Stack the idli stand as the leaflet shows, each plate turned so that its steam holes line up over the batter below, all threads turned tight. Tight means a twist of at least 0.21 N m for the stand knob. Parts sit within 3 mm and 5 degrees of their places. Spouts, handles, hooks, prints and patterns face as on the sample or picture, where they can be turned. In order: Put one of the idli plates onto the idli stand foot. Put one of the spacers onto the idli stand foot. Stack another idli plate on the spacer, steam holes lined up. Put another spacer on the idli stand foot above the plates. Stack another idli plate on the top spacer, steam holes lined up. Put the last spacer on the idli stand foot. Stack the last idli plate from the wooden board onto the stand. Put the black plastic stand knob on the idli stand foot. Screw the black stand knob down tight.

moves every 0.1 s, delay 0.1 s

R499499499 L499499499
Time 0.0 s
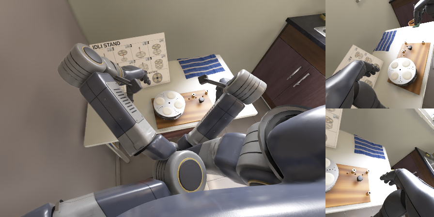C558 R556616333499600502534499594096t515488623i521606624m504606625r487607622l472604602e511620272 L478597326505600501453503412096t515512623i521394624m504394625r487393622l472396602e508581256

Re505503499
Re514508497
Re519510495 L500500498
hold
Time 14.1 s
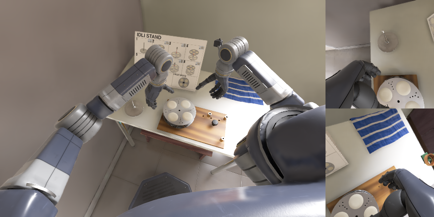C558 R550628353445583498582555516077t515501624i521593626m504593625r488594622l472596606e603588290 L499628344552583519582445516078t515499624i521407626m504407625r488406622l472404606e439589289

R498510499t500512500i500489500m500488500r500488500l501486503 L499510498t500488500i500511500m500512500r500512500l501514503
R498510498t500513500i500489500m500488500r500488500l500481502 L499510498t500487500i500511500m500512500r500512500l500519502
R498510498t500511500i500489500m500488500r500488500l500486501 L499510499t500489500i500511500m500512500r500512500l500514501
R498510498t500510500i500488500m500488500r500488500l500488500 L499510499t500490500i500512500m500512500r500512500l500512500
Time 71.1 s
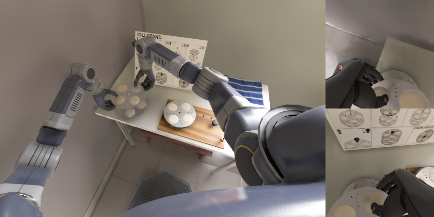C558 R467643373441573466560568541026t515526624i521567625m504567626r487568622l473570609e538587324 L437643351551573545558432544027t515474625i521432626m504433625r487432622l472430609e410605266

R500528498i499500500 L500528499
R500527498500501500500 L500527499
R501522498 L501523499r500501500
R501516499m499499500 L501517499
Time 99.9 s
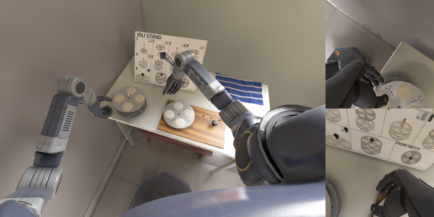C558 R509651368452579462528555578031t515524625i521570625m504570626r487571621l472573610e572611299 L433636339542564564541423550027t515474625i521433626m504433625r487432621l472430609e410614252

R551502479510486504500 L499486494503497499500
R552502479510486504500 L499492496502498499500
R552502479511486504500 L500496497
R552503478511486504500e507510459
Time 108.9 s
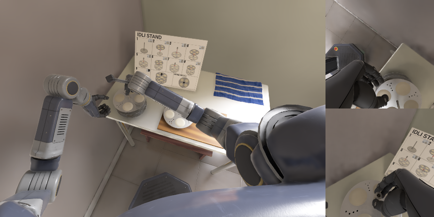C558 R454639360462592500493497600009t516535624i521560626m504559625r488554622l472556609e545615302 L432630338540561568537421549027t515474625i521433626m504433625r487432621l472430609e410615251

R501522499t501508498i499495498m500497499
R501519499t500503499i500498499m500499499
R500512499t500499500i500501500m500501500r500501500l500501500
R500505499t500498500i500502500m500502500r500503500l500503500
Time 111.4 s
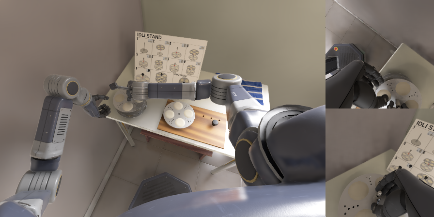C558 R454647359462592500493497600026t515526625i521568626m504567625r488568622l473570609e553590323 L432631338540561568537421549027t515474625i521433626m504433625r487432621l472430609e410615251

R505489499 L507500501500503501500
R511483500 L512499502500506502500
R518480500 L517499504499509502500e497493511
R525482499498503500500e521492500 L520499505499511503500
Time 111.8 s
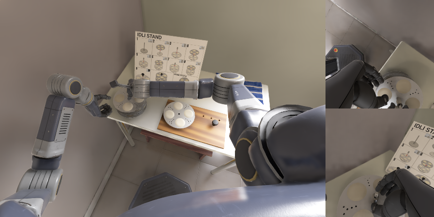C558 R457642360462592501493496600026t515526625i521568626m504567625r488568622l473570609e558588323 L436631338544562565542422547027t515474625i521433626m504433625r487432621l472430609e410613254

R529487498497508501500e522496497 L520499505499511503500
R528495494495512503500e519504493 L521499505499511503500
R526502491494515503500e515510490 L521499504500511503500
R525504490494517503500e511512489 L520499505500511503500
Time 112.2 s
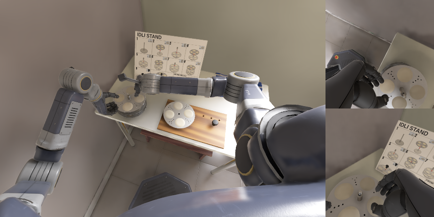C558 R468637358459591501507502600026t515526625i521568626m504567625r488568622l473570609e567589320 L445631341551566556553425540027t515474625i521433626m504433625r487432621l472430609e410610260

R524505490494518503500e510513489 L519499505499511503500
R524506491493518503500e509513489 L520499505499511503500
R524505491493518503500e510513488 L521499505500511502500
R524505490493518504500e510512487 L521499505500511502500
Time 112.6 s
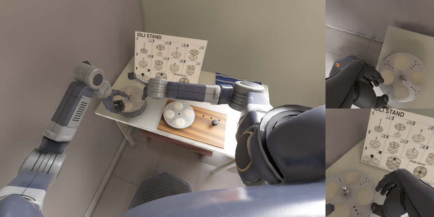C558 R479640355455589503533513594026t515526625i521568626m504567625r488568622l473570609e571595315 L454631343557568546562428531027t515474625i521433626m504433625r487432621l472430609e412607266

R524505490494517504500 L520499505499511503500
R524505490494517503500 L520499505499511503500
R524506490493517503500 L520499505500511503500
R524506490493518503500 L520499505500511503500
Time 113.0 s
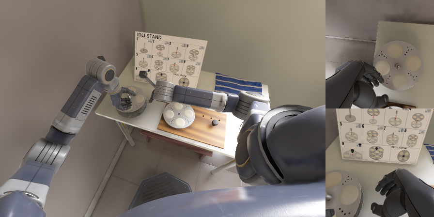C558 R489642351452587507555524580026t515526625i521568626m504567625r488568622l473570609e576601308 L463631345561571535569431521027t515474625i521433626m504433625r487432621l472430609e415603272

R524505490493518503500e507510487 L520500504499511503500
R524505490493518503500e508508487 L519501504499511503500
R523505489493517503500e507509484 L518504505499511503500
R523505490494517503500e507510483 L516509504500510502500
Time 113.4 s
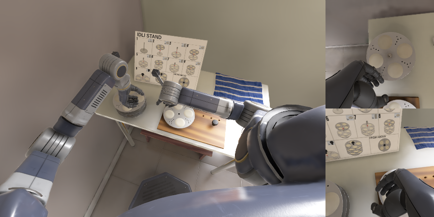C558 R500645347450586512573535559026t515526625i521568626m504567625r488568622l473570609e579605301 L472631347562575524575435510027t515474625i521433626m504433625r487432621l472430609e419599278

R524505490494518503500e507510482 L513513503500510502500
R524505490493518503500e506510482 L511515503500511503500
R523505490493518503500e505510481 L511516503499511503500
R523505489494517503500e505510481 L512517503499511503500
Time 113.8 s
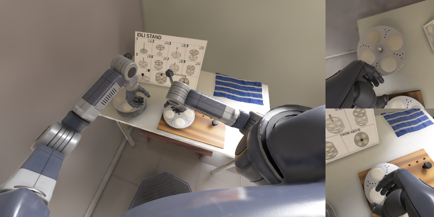C558 R510647343449584517583544534026t515526625i521568626m504567625r488568622l473570609e582610293 L478638349562577513578438497027t515474625i521433626m504433625r487432621l472430609e423598281

R523505490494517503500e505509481 L512516503500511503500
R523505490493518504500e504508481 L511516502500511503500
R523505490493518504500 L511516502500511503500
R523506490493518503500 L511517502499511503500
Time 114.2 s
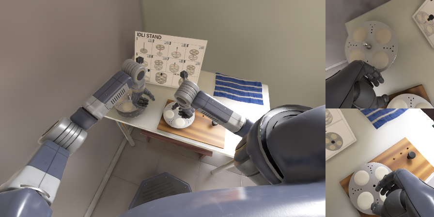C558 R521649339449583522586551506026t515526625i521568626m504567625r488568622l473570609e584613283 L483645350560580502579441485027t515474625i521433626m504433625r487432621l472430609e428596283

R522508490494517503500 L511517503499510503500
R520510490494517503500 L511516503500510502500
R518511491494516503500 L511515502500510502500
R514509493495513502500e499503489 L508512501500508502500
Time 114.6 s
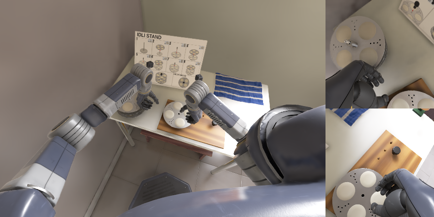C558 R530653336452583527581554479026t515526625i521568626m504567625r488568622l473570609e584617274 L488653352556583491578444473027t515474625i521433626m504433625r487432621l472430609e434595286

R510507495496509501500 L505508501500505502500
R505503497 L502504500500503501500
R501500498500501500500 L500501499500501500500
R499499499 Lm500499501
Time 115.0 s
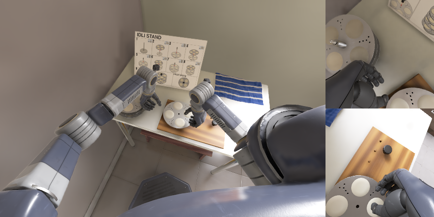C558 R534656334453584529577554468026t515526625i521568626m504567625r488568622l473570609e584618271 L490656352553584487577446467026t515474625i521433626m504433625r487432621l472430609e437595286

R499499499500500500500
L499499499
B500499499
B503494491
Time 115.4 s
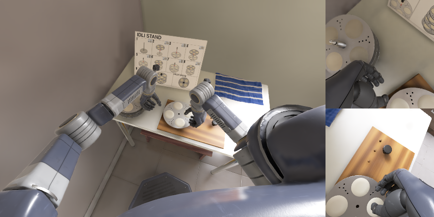C558 R534656334453583529577555468026t515526625i521568626m504567625r488568622l473570609e584618271 L490656352553584487577446468027t515474625i521433626m504432626r487432621l472430609e437595286

B507486480
B509482476
B506487484
hold
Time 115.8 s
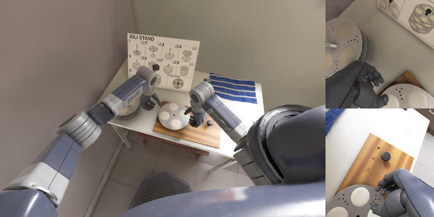C558 R534656334453584529577554468026t515526625i521568626m504567625r488568622l473570609e584618271 L490656352553584487577446468027t515474625i521433626m504432626r487432621l472430609e438595287

hold
hold
hold
hold
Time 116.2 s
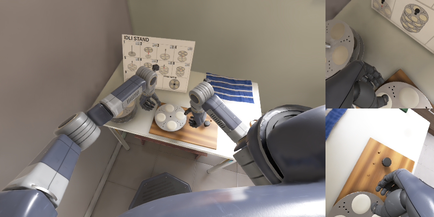C558 R534656334453584529578554468026t515526625i521568626m504567625r488568622l473570609e584618272 L490656352553584487577446467027t515474625i521433626m504432626r487432621l472430609e437595287

hold
hold
hold
hold
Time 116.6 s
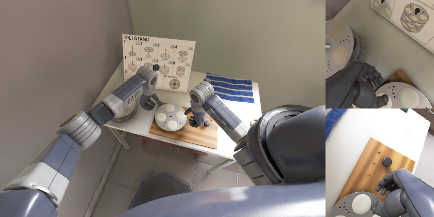C558 R534656334453583529577555468026t515526625i521568626m504567625r488568622l473570609e583618271 L490656352553584487577446468027t515474625i521433626m504432626r487432621l472430609e437595286

R497505500495496501500 L499505499495503503500
R496512502490493502500 L501511500491506505500
R496516503492495502500 L503515500494505504500
R497518502 L503518498
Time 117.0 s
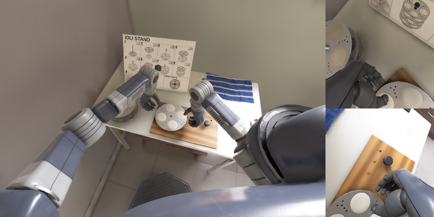C558 R533660335450585518578553468026t515526625i521568626m504567625r488568622l473570609e583617275 L490660352549584477578446468027t515474625i521433626m504432626r487432621l472430609e445591289

R496517499 L502518496
R495514498 L502514496
R496509500 L502509497
R497504501 L503504498500500500500
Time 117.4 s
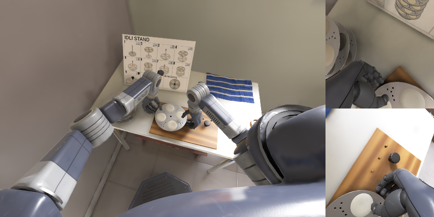C558 R531667335450585517578553468026t515526625i521568626m504567625r488568622l473570609e581619274 L492667351548585477578447467027t515474625i521433626m504432626r487432621l472430609e448593288

R496502501 L504502498
R495501501e500498507 L504501497
R495500501 L504501496
R494500501i499501500 L505501496m500500499
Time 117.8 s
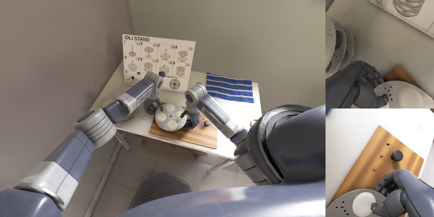C558 R530668336450585517578553467026t515526625i521567625m504567625r488568622l473570609e581618276 L493668351548585477578447467026t515474625i521434625m504432626r487432621l472430609e449593288

R493500501 L506501495
R493500501501500501500m501499500 L507500495500500499500i500499500
R495497500505502503500 L505497495501498495500m500502500
R496493498508504505500 L502493495502496490500
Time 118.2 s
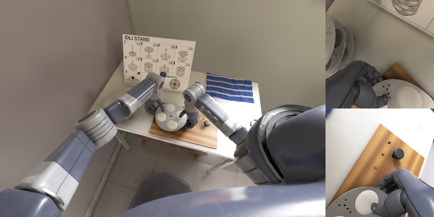C558 R528668337449584518578554468026t515526625i520567625m504567625r487570622l473570609e580619276 L495668350548585477578447467027t515474625i521433625m504431625r487431621l472430609e448594287

R498487496509505506500r500497499 L499488496502496488500r500502501
R499484496509504506500 L498484497502496489500m500503500
R502485497507503506500i501499500r500497499 L497484499500497491500i500501500m500501500r500504500
R502487498504501506500 L497487500498499493500
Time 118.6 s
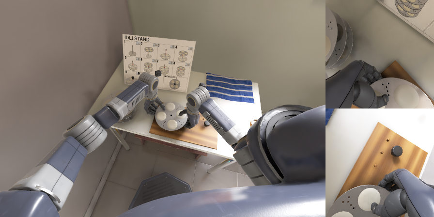C558 R527662337444576532571564471026t515526625i520568625m505567625r487568622l472570609e581621266 L495662350562576483571436470027t515474625i521432626m504433625r487431622l472430609e439598284

R501492499502500504500 L498492500499500496500m500499500r500503499
Li500502500
Ri500498500
Li500502499r501501499
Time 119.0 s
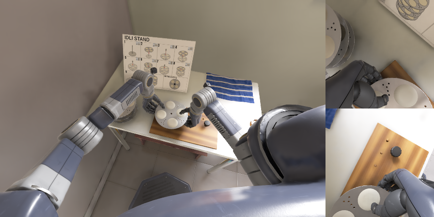C558 R528660337440573534567568472026t515526625i521568625m505567625r487567621l473570609e581621264 L495660350566573482567432472027t515474625i521432626m504433625r487433622l472430609e437598284

Rr500499500
R500499498
hold
R498496499i499499500 L498496499
R495491499e501498509 L495490499r499500500
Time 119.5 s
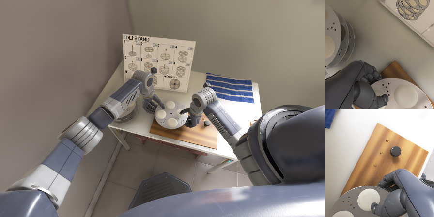C558 R528660337441573534568568472026t515526625i521567626m505567625r487567621l473570609e581621264 L495660350566573482567432472026t515474625i521433625m504433625r488433621l472430609e437598284

R490482501500499500500e500497517 L488482499500498500500i501500500e488494502
R483473504500496500500r501500500e498496528 L480474499500496500500
R477469507500493500500e497493539 L473469498500493500500
R473468510500490500500i500499499e497488546 L468467497499491500500r501500500
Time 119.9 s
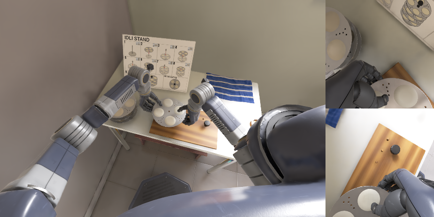C558 R522651338439573532569568475026t515526625i521567626m505567625r488567622l473570609e580619275 L489651350567573485569432474027t515474625i522433625m504433625r487433621l472430609e429597283

R471467511500489500500r499500500e494484548 L467467497499489500500i499500501
R471467511500489500500e491481548 L467468496499489500500
R471471511500489500500e489480544 L468472495500489500500
R471478511500489500500i501499500e487481538 L469477496500490500500
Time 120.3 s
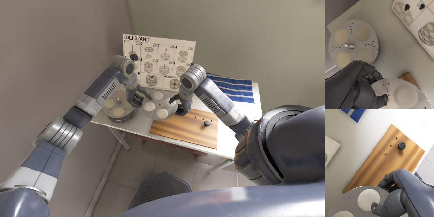C558 R510637343435573521572568486026t515526625i521567625m505567625r487568622l473570609e577611295 L475637349568573496572432487027t515474625i521432626m504433625r488432622l472430609e420596280

R471486510500489501500e485484531 L470485496499490500500i500501499
R471493510500490501500e484487525 L470494496499490500500
R470498511500490500500e482487523 L469499496500490500500i500501499r499500500
R468500511500489500500e479486523 L467500496500490500500
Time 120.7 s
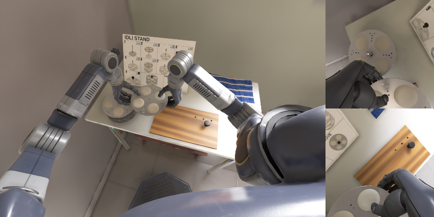C558 R497632348433573510573568497026t515526625i522567625m505567625r487568622l473570609e570605307 L462632349568573506573432499027t515474625i521432625m504433625r488432622l472430609e413597276

R466500512500489500500r501500500e477486522 L466501496499489500500
R465500512500489500500e475486521 L466501496499489500500i500501500r500501500
R465500512500488500500i499499500e474485519 L467500496500489500500
R465500512500488500500e472485518 L467500496500488500500
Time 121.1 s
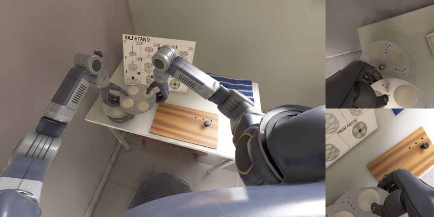C558 R482633353432573498573568509026t515526625i522567625m505567625r488568622l473570609e559599316 L447633348566573517572432511027t515474625i521432625m504433625r487431622l472430609e408599270

R465500512500489501500e470484516 L468500496500488500500
R465500511500489501500 L469500496500489500500
R466501510500490500500 L470501496500490500500i500502500
R469502509500491500500r499500499 L473503496499490500500
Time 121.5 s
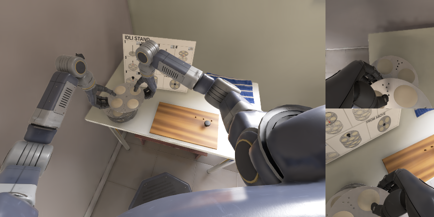C558 R466634358433573486570568521026t515526625i521567625m505567625r488568622l473570609e546592322 L433634347563573528569431523027t515474625i521432625m504433625r487432622l472430609e404601265

R475504508501492500500 L478504497499492500500r501502499
R483507505501495500500r499499500 L485507498500495501500
R490508502r500499500 L491508499
R496507500500499500500 L497507499500499500500r500501500
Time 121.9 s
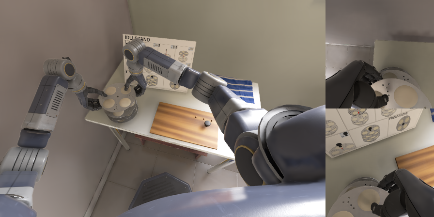C558 R457636361435573479568568528026t515526625i521567625m505567625r487569621l473570609e538589323 L424637347559573534566432531026t515474625i521433626m504433625r488432621l472430609e403602263

R499505499 L499505500
R500502499i501499500 Li500500499
hold
Rr500499500
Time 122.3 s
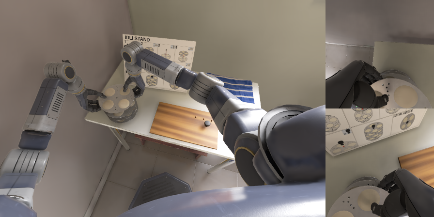C558 R455639361435573479568568528026t515526625i521567626m505567625r487568621l473570609e536589323 L423639347560573534566431531026t515474625i521433625m504433625r488432622l472430609e403602262

hold
Rr501498500
Li500501501
Ri499498500
hold
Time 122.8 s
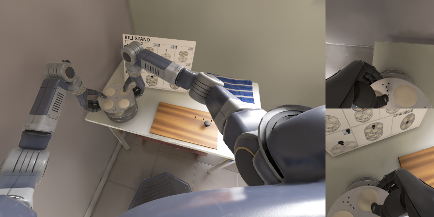C558 R455639361435573479568568528026t515526625i521567626m505567625r488567622l473570609e536590323 L423639347559573534566432531027t515474625i521432626m504433625r488432622l472430609e403602262

Ri499498499 L502499499r499501500
hold
Ri500499499r499500500
hold
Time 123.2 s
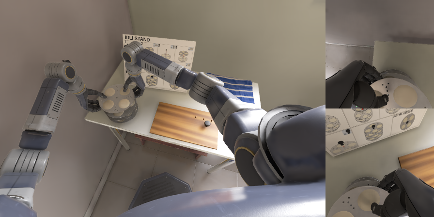C558 R455639361435573479568568528026t515526625i521567625m505567625r488567622l473570609e536590323 L423639347559573534566432531027t515474625i521433626m504433625r487432622l472430609e403602262

Li499501499
Lr501501500
R502500499
L502499499r501501499
R502502499i500500501 L502501499i501500500
